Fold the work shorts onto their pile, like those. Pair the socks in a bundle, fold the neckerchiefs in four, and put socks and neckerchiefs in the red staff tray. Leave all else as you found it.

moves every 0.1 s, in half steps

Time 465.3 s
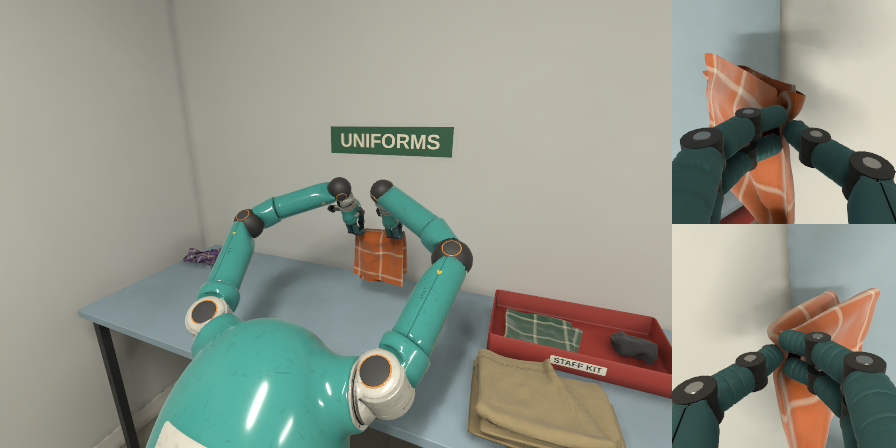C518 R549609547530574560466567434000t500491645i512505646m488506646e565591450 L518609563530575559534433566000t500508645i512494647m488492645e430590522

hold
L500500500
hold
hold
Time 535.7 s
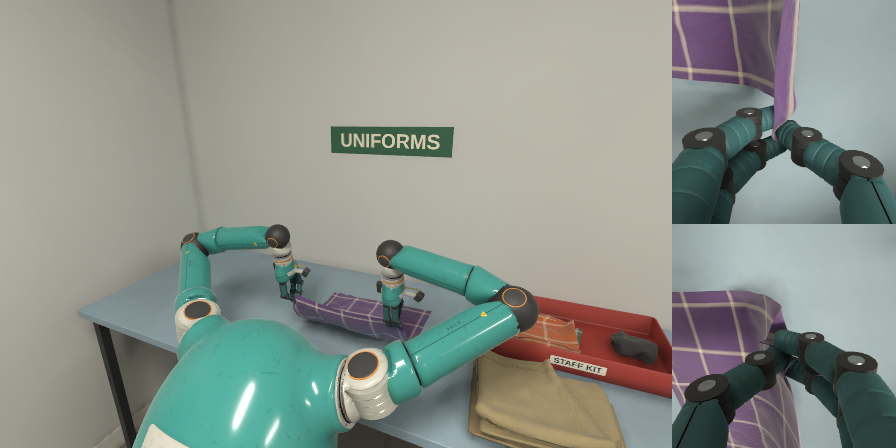C518 R537651478511597520456523413000t500496646i512501646m488505647e587604417 L461651517510597521456523413000t500503645i512494647m488497647e385609526

hold
L500500500
hold
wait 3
R500492496497500501500 L499494497497500501500
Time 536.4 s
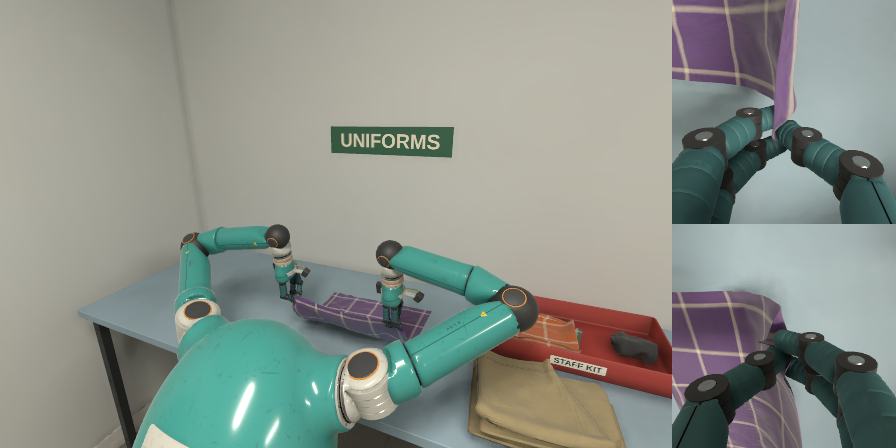C518 R537651477511597520456523413000t500496646i512501646m488505647e587604417 L461651516511597520456523413000t500503645i512494647m488497647e385609526

R495482490497500503500 L497488492497500503500
R493470484494500504500 L495480485494500504500e506484496
R493464480491500505500 L494476483494500504500
R494466478494498504500 L494478483494500504500
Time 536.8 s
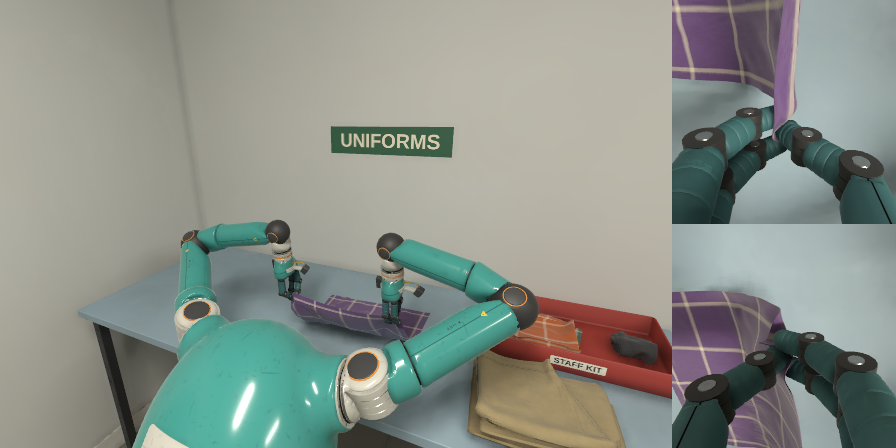C518 R536647475509598517455519413000t500496646i512501646m488505647e586602416 L460648514508598517455519413000t500503645i512494647m488497648e386607525

R493470480494498504500 L495480485494500504500
R494476487495500502500 L496484488495500502500
R497486492495500502500 L498490493497500503500
R498494495 L499496497497500501500
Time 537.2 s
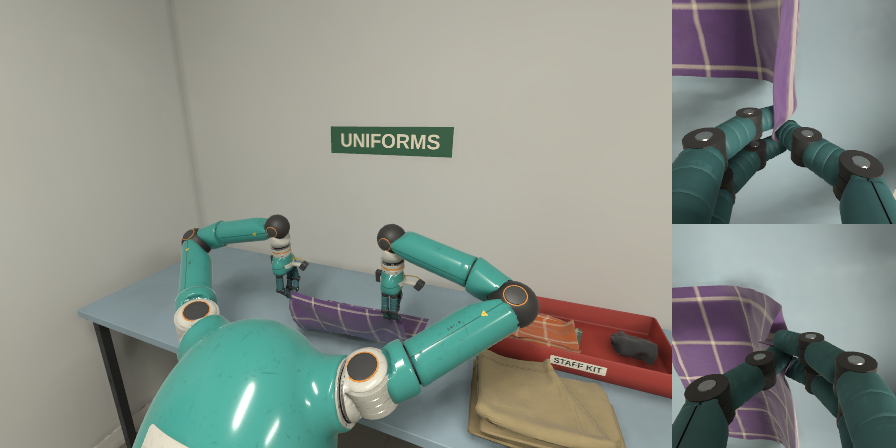C518 R535641471506599512455514412000t500496646i512501646m488505647e586601415 L459644511506599513455514412000t500503645i512494647m488497648e387605525

hold
R500498500
hold
hold
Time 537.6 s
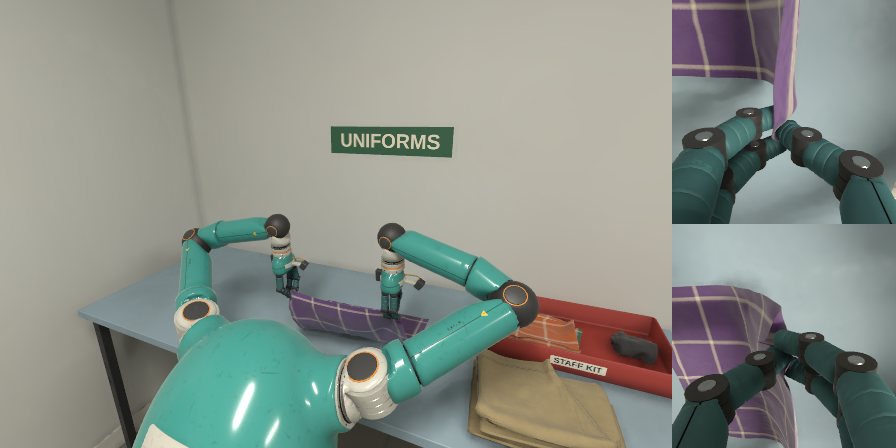C518 R535640471506599512455513412000t500496646i512501646m488505647e586600415 L459644511506599512455514412000t500503645i512494647m488497648e387605525

hold
hold
R508502512 L506502507
R516504524 L513504516500498500500
R527508536e500502506 L521508528
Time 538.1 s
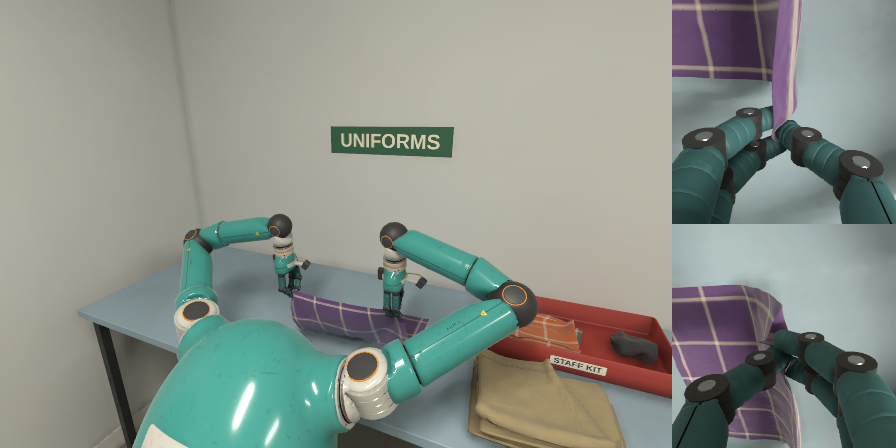C518 R536640473506599512455513412000t500496646i512501646m488505647e586601416 L460644512506599512455514412000t500503645i512494647m488497648e388606526

R533510547501498498500 L525510534
R535512553 L527512536501498498500
R535514553 L526514538
R533516552 L527516541500498500500
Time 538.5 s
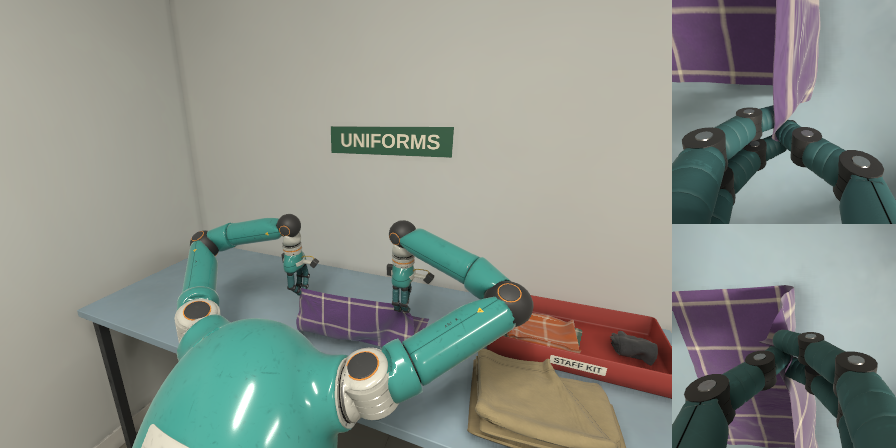C518 R545643485506599512456514411000t500496646i512501646m488505647e586603420 L466647521506599512457514411000t500502645i512494647m488497648e392608528

R531518551500498500500 L527516541
R531520551498498499500 L527518541498498499500e519506505
R531522551 L527520541498498499500
R530526548497500501500 L524522542498498499500
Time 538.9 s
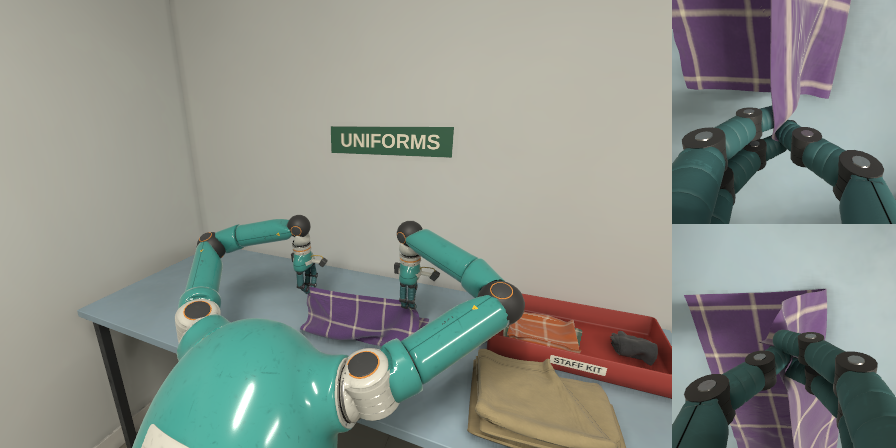C518 R551648497506599511457512411000t500496646i512501646m488505647e585606426 L472651530505599511458512410000t500502645i512494647m488497648e396611529

R528528548497498501500e493512528 L524524542497498501500
R528530550e491510529 L524524542
R525530551499498502500e490512531 L524526542497500501500
R526532549497498501500 L524528544497500501500
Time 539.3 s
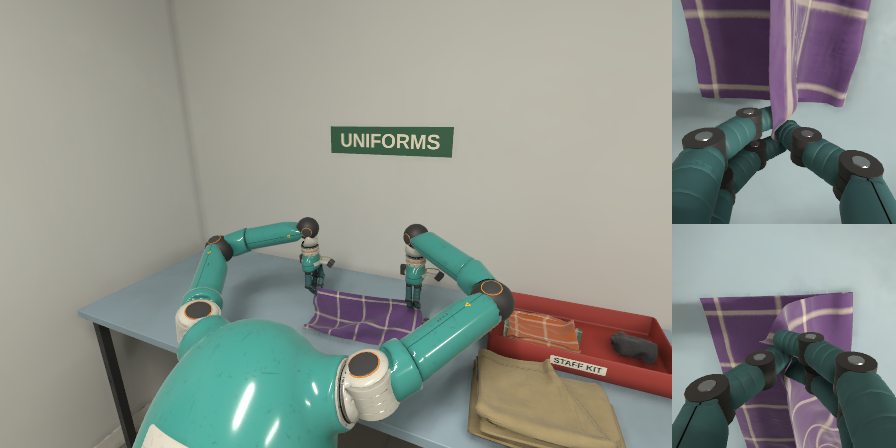C518 R557654507504600509458510410000t500496646i512500646m488505647e583609433 L477657539504600509458509410000t500502645i512494647m488497648e401614531

R526532549497500501500 L523530546497498501500
R525536546497500501500 L521532545497498501500
R523536546497498501500 L522532543497498501500
R524540544497498501500 L522536543497498501500
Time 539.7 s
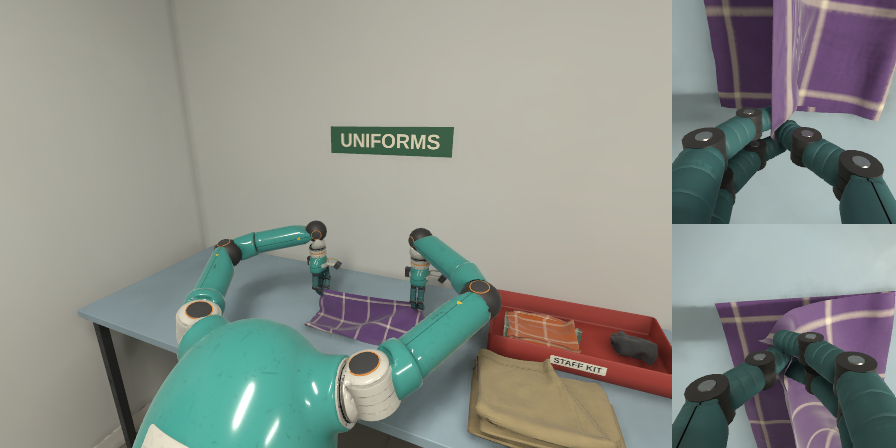C518 R563662518503600506459507409000t500496646i512500646m488505647e580613441 L482664549503600506459507409000t500502645i512494647m488497648e407618532

R522542543497498501500 L520538542497500501500
R521546540497500501500 L519540540496500500500
R520546538497500501500 L518542537495500502500
R515544532 L515540532495500502500
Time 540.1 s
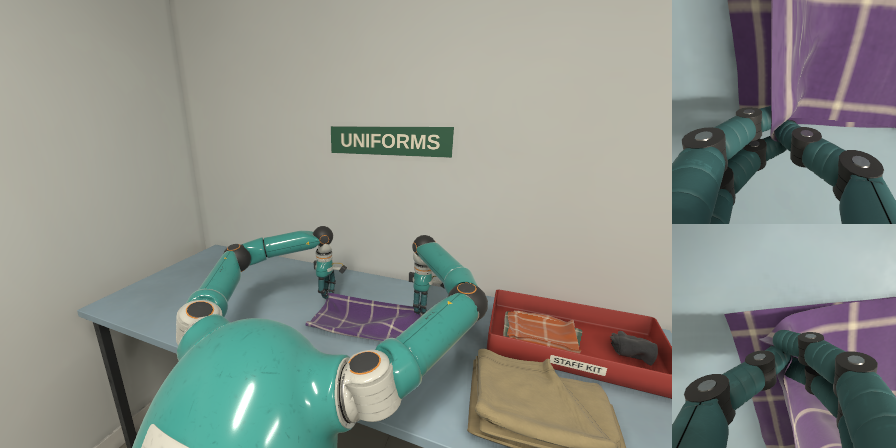C518 R567672526502600504459504409000t500496646i512500646m488505647e576619449 L486673557501600502459502409000t500502645i512494647m488497648e414623533

R513540527 L512536524
R510530519500500500500e488510519 L508528518497500501500
R506520511 L506520513
R502508505500500500500
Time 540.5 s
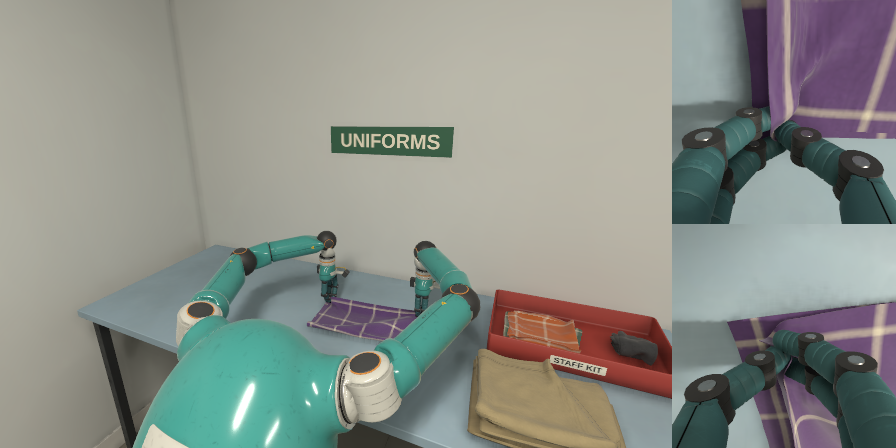C518 R569678530502600504459504409000t500496646i512500646m488505647e573622453 L488678561500600500459500409000t500502645i512494647m488497648e418627533

R502504501
hold
hold
R500500504 L499500502500498500500
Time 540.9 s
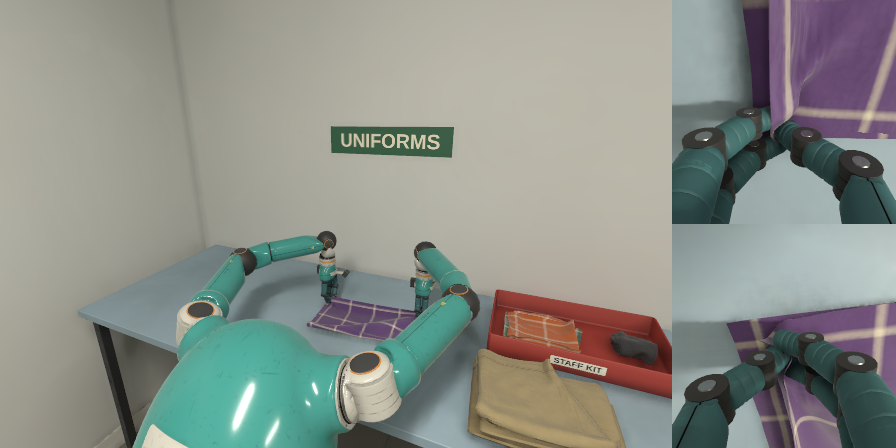C518 R569678530502600504459504409000t500496646i512500646m488505647e573622453 L488678561500600501459501409000t500502645i512494647m488497648e418627533

R501500509500498500500 L499502502500496500500
R503500514501496498500 L498502499499496502500
R504500517501494498500 L498502499499496502500
R504502517501494498500 L500500500498496499500
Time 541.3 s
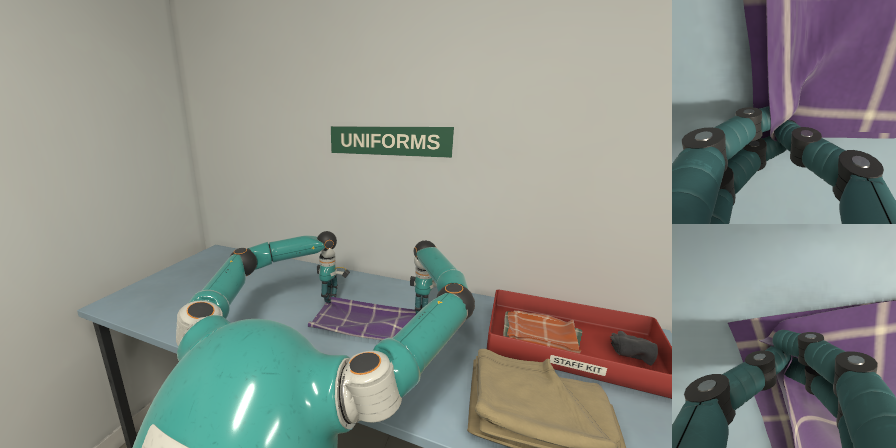C518 R570678533502600504462505408000t500496646i512500646m488505647e571623455 L487679561499600500462500407000t500502645i512494647m488497648e419627533

R505502515 L500500500498496499500
R502502512500496500500 L498500499500496500500
R502500507
hold
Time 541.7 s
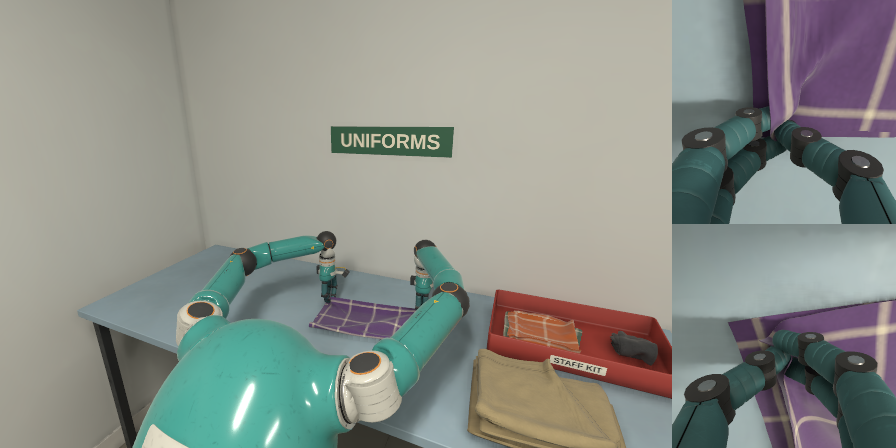C518 R570679535502600504464505407000t500496646i512500646m488505647e568624458 L487679561500600500464500407000t500502645i512494647m488497648e418627533

R501500503
hold
hold
hold
R502500505i500488494 L502500505t500488494m500511494
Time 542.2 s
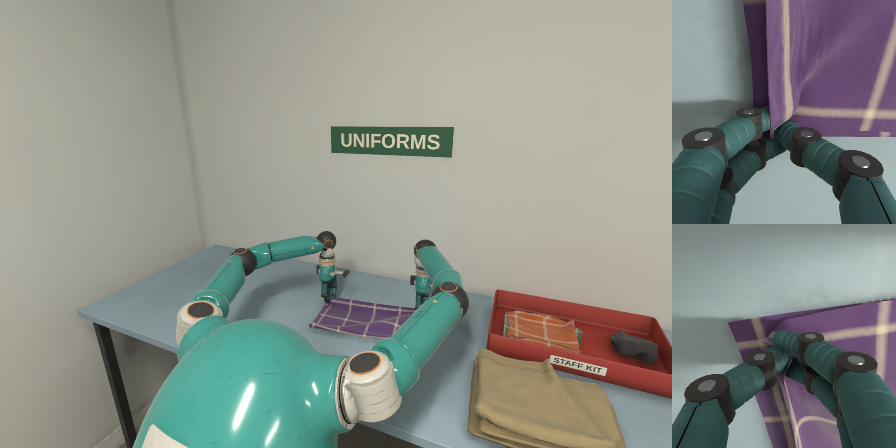C518 R570679535502600504464505407000t500496646i512500646m488505647e568624458 L487679561500600500464500407000t500502645i512494647m488497648e418627533

R504500512t500508494i500497497m500495496 L503502508t500497497i500504497m500503497
R503500510t500489499i500515500m500511499 Lt500515500i500489499m500487499
Rt500475500i500522501m500522500 Lt500526501i500479499m500476499
Rt500474500i500526501m500521500 Lt500527502i500477500m500475500
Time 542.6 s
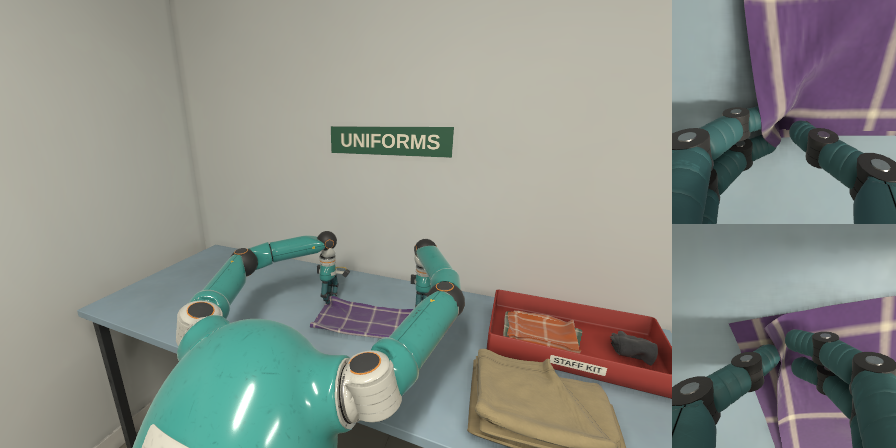C518 R571679537502600504464505407016t500482646i512514646m488517646e566624460 L488679562500600500464500407018t500518645i512482647m488483647e419627533

R500500500t500479500i500523500m500517500 Lt500519501i500484500m500482500
Rt500491500i500512500m500508500 Lt500508500m500492500
Rt500498500 Li500498500
hold
hold
